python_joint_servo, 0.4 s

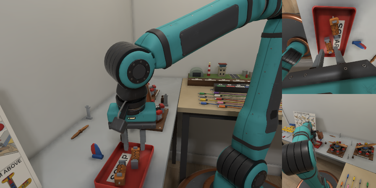R joints -93 -13 123 -9 74 119, 71 425 62, 16 -6 -98, 39 92 0, 32. Camera -307 548 341, 88 -34 -32, -37 -93 -3
arm.servo_j([-1.629, -0.232, 2.155, -0.165, 1.295, 2.085])
arm.gripper.move(0.032)

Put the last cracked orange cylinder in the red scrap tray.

arm.servo_j([-1.583, -0.318, 2.040, -0.071, 1.449, 1.996])
arm.gripper.move(0.080)
